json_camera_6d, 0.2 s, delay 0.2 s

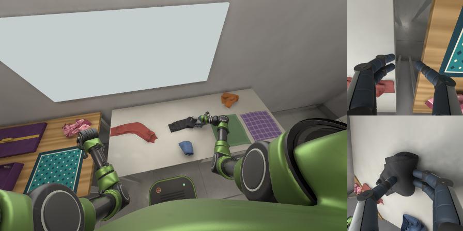R 170 60 998, -56 24 80, 74 59 34, 34, tips 0 -26 145, 12 25 146, -12 25 146. L -523 239 819, 0 54 84, -99 13 -9, 42, tips 0 30 145, 12 -29 147, -12 -29 147. Base. Head -11 57. Camera 1701, 0 -54 -84
{"right": {"position": [0.170, 0.060, 0.998], "rotation": [0.386, -0.773, 0.504, 0.735, 0.587, 0.338], "gripper": 0.034, "thumb": [0.000, -0.026, 0.145], "index": [0.012, 0.025, 0.146], "middle": [-0.012, 0.025, 0.146]}, "left": {"position": [-0.523, 0.239, 0.819], "rotation": [0.155, 0.831, -0.534, -0.988, 0.128, -0.087], "gripper": 0.042, "thumb": [0.000, 0.030, 0.145], "index": [0.012, -0.029, 0.147], "middle": [-0.012, -0.029, 0.147]}, "base": [0.000, 0.000, 0.000], "head": [-0.188, 0.996]}

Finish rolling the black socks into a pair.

{"right": {"position": [0.166, 0.059, 1.000], "rotation": [0.386, -0.773, 0.504, 0.735, 0.587, 0.338], "gripper": 0.020, "thumb": [0.000, -0.018, 0.145], "index": [0.012, 0.018, 0.146], "middle": [-0.012, 0.017, 0.147]}, "left": {"position": [-0.523, 0.239, 0.819], "rotation": [0.155, 0.831, -0.535, -0.988, 0.128, -0.087], "gripper": 0.042, "thumb": [0.000, 0.030, 0.145], "index": [0.012, -0.029, 0.147], "middle": [-0.012, -0.029, 0.147]}, "base": [0.000, 0.000, 0.000], "head": [-0.188, 0.996]}
